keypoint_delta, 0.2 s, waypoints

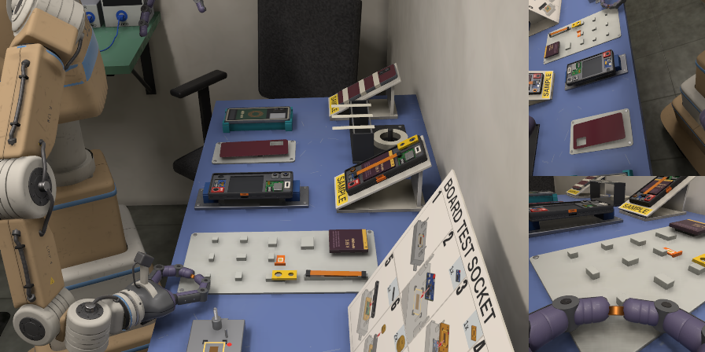R -164 780 982, 63 20 75, 77 0 -64, 7, tips 0 -13 129, 0 11 130. L -236 499 1536, 17 67 -73, -93 35 11, 126, tips 0 75 146, 0 -74 147. Base. Camera 800, -3 51 86, 100 6 0

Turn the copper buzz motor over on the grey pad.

R500510500506500496496500505t500504498i500493497 L500500500500500500500500500 B500499501
